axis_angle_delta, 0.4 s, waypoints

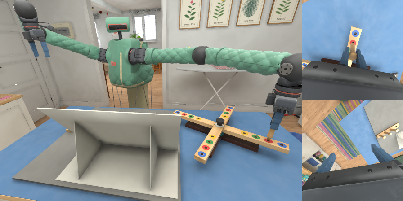R 738 3 396, 0 0 -100, 0 100 0, 110. L 545 1115 139, 0 0 -100, 99 -16 0, 20. Base. Camera 1135 937 449, -78 -46 -41, -49 87 -4

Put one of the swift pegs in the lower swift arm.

right position: 0.0 0.0 0.0; rotation: -1.00 -0.04 0.01 0.1
left position: 0.1 0.0 -1.3; rotation: 0.60 -0.80 0.00 0.5; gripper: 0.0
base: 0.0 0.0 0.0
